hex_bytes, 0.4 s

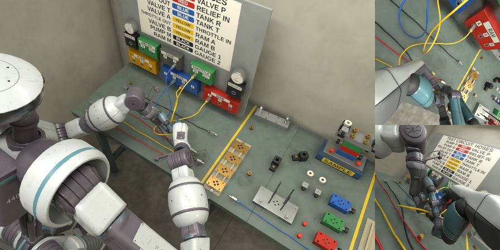R -17 1143 791, 4 85 53, 6 -53 85, 4, tips 25 40 134, 28 73 136, 9 56 79. L -40 1142 791, 70 30 -65, -6 -88 -48, 1, tips 22 -42 153, 25 -72 155, 9 -56 79. Base. Camera 2067, 1 80 59, 100 -2 0

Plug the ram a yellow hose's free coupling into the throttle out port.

74180C7B2800800800D357FF77D7FF7E189E7F08007E088D800800800800800800FFF800800800800800800800800800800800800
